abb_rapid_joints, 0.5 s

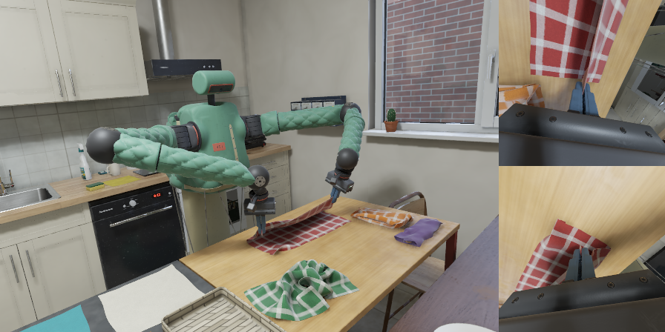R joints 104 51 -118 119 -85 69 109, 655 -213 207, -7 7 -100, -71 -71 0, 3. L joints 98 45 -111 107 109 -84 -32, 673 193 214, -36 0 -93, -93 0 36, 2. Torso joints 694. Base. Camera 1498 -898 707, -77 60 -23, 63 78 -8
T_ROB_R: MoveAbsJ [104.1,50.8,-118.2,118.6,-85.4,68.6,108.9], vmax, fine, tool0;
T_ROB_R: g_MoveTo 2.7;
T_ROB_L: MoveAbsJ [97.6,44.6,-110.8,107.4,109.0,-84.0,-32.0], vmax, fine, tool0;
T_ROB_L: g_MoveTo 2.0;
Set_torso [694.3];
Set_base [0.0,0.0,0.0];

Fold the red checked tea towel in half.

T_ROB_R: MoveAbsJ [101.8,49.2,-118.1,113.8,-83.7,67.1,105.1], vmax, fine, tool0;
T_ROB_R: g_MoveTo 5.2;
T_ROB_L: MoveAbsJ [93.9,40.4,-110.7,97.3,116.3,-90.2,-38.1], vmax, fine, tool0;
T_ROB_L: g_MoveTo 0.5;
